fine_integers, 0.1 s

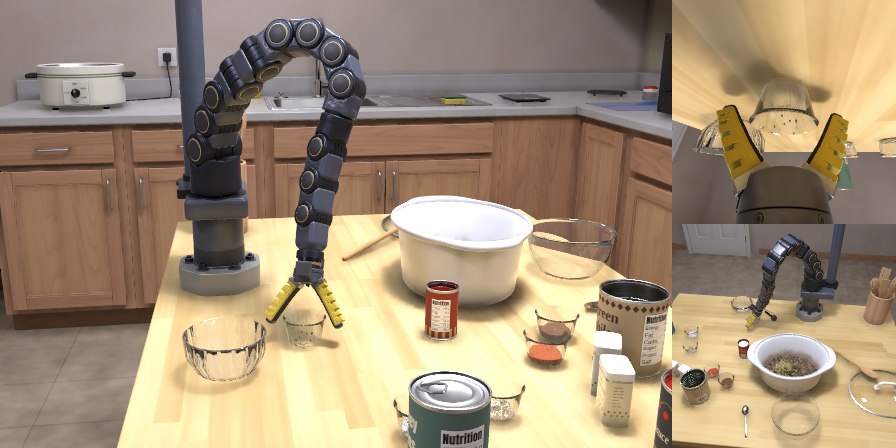R 140 -309 786, -14 -40 -91, 94 -35 1, 78. Camera 42 -1417 1256, 13 96 -27, 99 -14 0
14027,-30940,78598,23367,16207,-5083,7827

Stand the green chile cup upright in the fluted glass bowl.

14133,-30506,80298,23544,16497,-4682,7699
